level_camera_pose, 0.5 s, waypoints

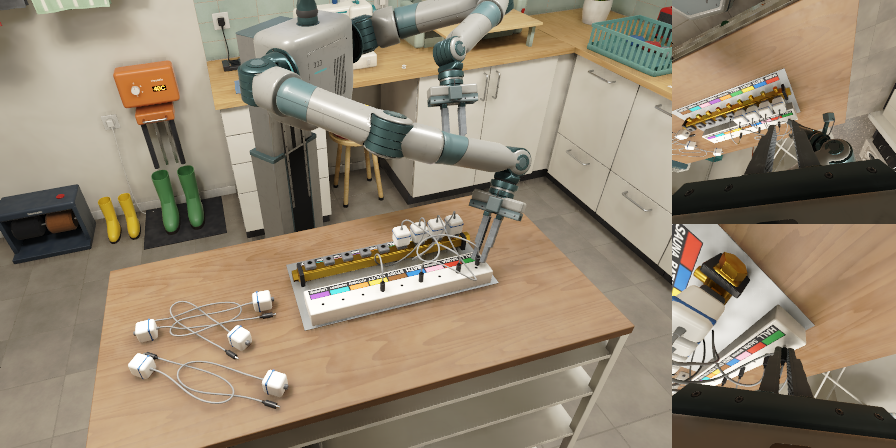R 330 870 945, -33 81 -48, 82 -1 -57, 11. L 294 678 1184, 3 81 -58, 100 -1 5, 29. Base. Camera 949, -3 62 79, 100 5 0
R582717486467581452582499443011 L574670546503581442600499505029 B500500500

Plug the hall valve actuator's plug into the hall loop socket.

R582719486467582453582500443000 L574670545504582442600499505029
